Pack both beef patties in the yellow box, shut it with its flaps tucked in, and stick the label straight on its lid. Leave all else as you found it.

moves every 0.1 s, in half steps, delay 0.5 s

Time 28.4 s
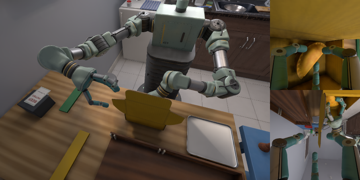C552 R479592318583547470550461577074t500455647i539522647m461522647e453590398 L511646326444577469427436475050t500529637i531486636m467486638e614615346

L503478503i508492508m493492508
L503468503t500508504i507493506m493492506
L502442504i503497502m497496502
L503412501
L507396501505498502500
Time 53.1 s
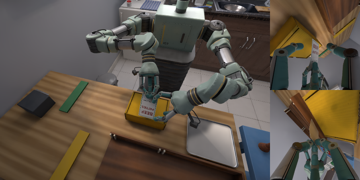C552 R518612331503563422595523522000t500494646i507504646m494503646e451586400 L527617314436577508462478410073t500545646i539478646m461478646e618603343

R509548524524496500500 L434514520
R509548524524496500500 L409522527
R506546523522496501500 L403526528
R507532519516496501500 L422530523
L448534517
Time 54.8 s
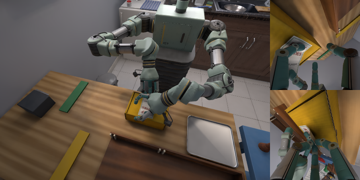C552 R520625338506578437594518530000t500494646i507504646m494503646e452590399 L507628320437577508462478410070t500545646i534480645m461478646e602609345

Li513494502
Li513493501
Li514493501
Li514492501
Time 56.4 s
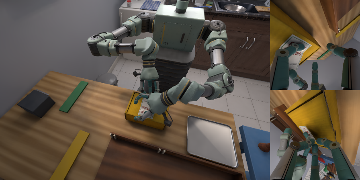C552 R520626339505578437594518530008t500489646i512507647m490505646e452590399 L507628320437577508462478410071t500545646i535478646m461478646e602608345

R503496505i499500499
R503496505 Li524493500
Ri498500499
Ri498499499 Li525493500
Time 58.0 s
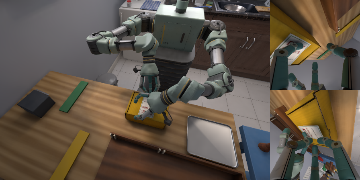C552 R520624345507578437593518532015t500484646i514508647m487508646e450588401 L507626320437577508462478410076t500545646i542477647m461478646e602607345

R449488524502476499500 L507544501
L504528500i495502500
L501516502500500500500
R500498500 Li506500502
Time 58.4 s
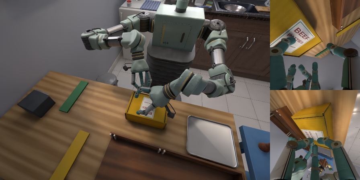C552 R510621350517578440587517547015t500484646i514508647m487508646e439590415 L510623326437577511471490405088t500545646i560471646m461478646e604609345

L500508500500500500500i509499502
Li512498503
Li514498503
R498496501t500495500i504502500m496503500 L498504501501500502500i515498503
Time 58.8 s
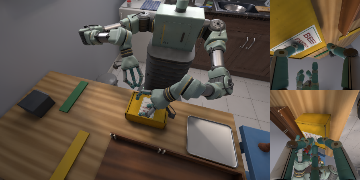C552 R501619354526579444579516559015t500484646i514508647m487508646e432591427 L511629327437576512476496403070t500545647i533478645m461478646e606614346

R481492502499496498500t500487500i511506500m488507500 L499486498506494499500i516498502
R460486503497490497500t500480500i518510500m482511500 L499466498514486498500i517498502
R441484505496486495500e478498561 L506464508522480496500i518497502
R435480506496486495500 L513472523527476496500
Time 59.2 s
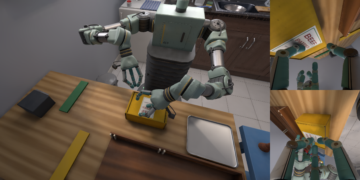C552 R501620354526579444579516559015t500484646i514508647m487508646e432591428 L511629327437577512477497403069t500545647i531479645m461478646e606614346

R435480506496486495500 L519490531529474495500i497500499
R438480504496486495500 L521506530530472493500i491501499
R438482504496484495500 L518518520530472493500i490501499
R440484504496486495500 L514530511527476492500
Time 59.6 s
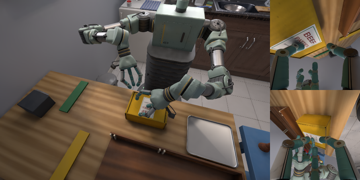C552 R498619354528578444578515561037t500472646i522513647m477513646e431592431 L511628327438577513479500402073t500545647i539478647m461478646e605612346

R458486504496490495500 L511538504520484495500
R479492503 L510544502
R496494502500498500500 L507532501
L505524502
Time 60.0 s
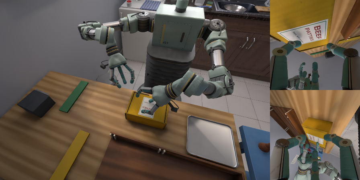C552 R487616355535576445573515567057t500463646i532518647m468519646e427591441 L513625331438577516495516402077t500545647i545477647m461478646e606613346

Li502502500
R502500499 Lt500503501i503503500
Li504503500
Lt500505502i504504501
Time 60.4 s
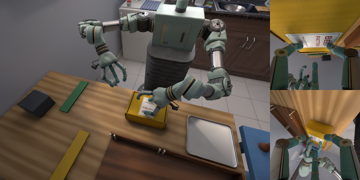C552 R479614355541574446569514571058t500463646i532518647m468519646e426591447 L514630332438576519506529404073t500544646i538476647m461478646e607618347

Li505505501
R504498498 Lt500506502
R504500498 Li506505501
Lt500507502i507506501
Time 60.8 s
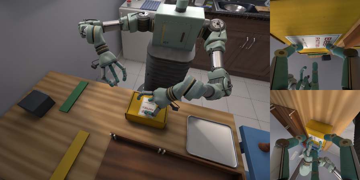C552 R479614355541574446568515572058t500463646i532518647m468519646e426591447 L515631332438576518506528404071t500542646i536475646m461478646e608618348

Li507506501
Lt500507501i508507500
Lt500508501
Li509507501
L503508501t500508501
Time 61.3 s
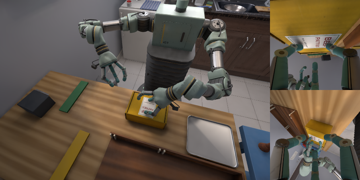C552 R479614355540574446568514571058t500463646i532518647m468519646e426591447 L515630332438576518506527404071t500543646i536475646m461478646e608618348

L501480502t500508501i509506501e486488498
L514460496t500508501i510506501
L538448487502500499500i509504500
L567446482t500497500i500498500
L591456478t500494499i495495499
L603464474i494495499
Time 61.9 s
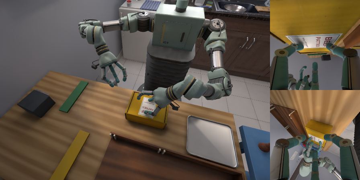C552 R479614355540574446568514571058t500463646i532518647m468519646e426591447 L515630332438576518506528404071t500544647i537477647m461478646e608618348

L607468470
L608470467i498499500
L607470468
L589474474
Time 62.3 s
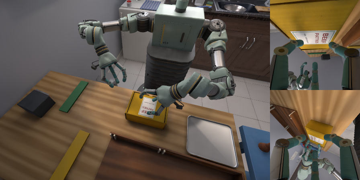C552 R479614354541574446568514572058t500463646i532518647m468519646e426591447 L519624330439577519507529405080t500551648i546483647m461478646e610614346

L556482487e531490501
hold
L505498502
hold
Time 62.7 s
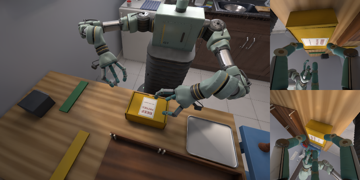C552 R479614355540574446568514571058t500463646i532518647m468519646e426591447 L536619325438576519507529405074t500545647i540478646m461478646e624610345

hold
hold
hold
hold
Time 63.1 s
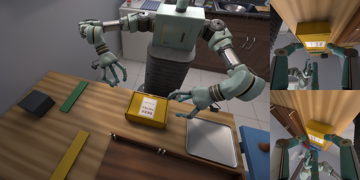C552 R479614355540574446568514571058t500463646i532518647m468519646e426591447 L548615322438576519506529405074t500545647i539478647m461478646e632608345

hold
hold
hold
hold
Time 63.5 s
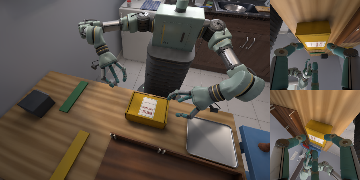C552 R479614355541574446568514571058t500463646i532518647m468519646e426591447 L548616322439576519506529405074t500545647i539478647m461478646e632608345

hold
hold
hold
hold
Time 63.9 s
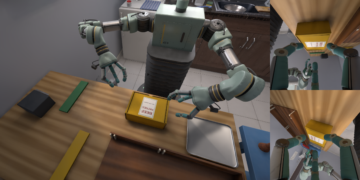C552 R479614355540574446568514571058t500463646i532518647m468519646e426591447 L548616322439577519506529405074t500545647i539478647m461478646e632608345

hold
hold
hold
hold
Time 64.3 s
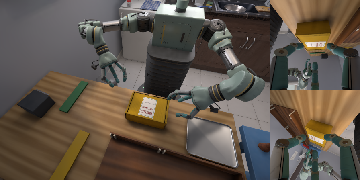C552 R479614355540574446568514571058t500463646i532518647m468519646e426591447 L548616322439577519506529405074t500545647i539478647m461478646e632608345

done
